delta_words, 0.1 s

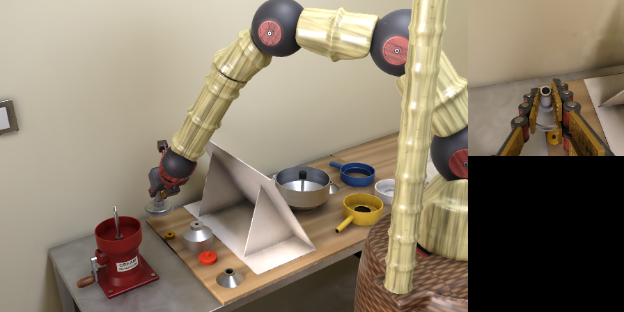R -237 724 1317, -32 66 68, 90 0 43, 18. Camera 1656, -1 43 90, 100 3 0

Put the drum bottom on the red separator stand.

R left 15 up 45 near 40 ccw 5 close 17
